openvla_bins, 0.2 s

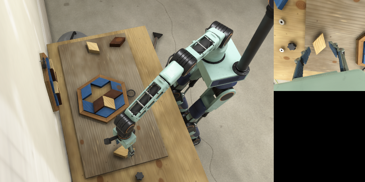R -61 275 1496, -4 51 86, -65 -67 37, 79. Base. Camera 1509, 5 -51 -86

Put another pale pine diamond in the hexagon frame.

128 131 134 129 127 129 146 128 128 128
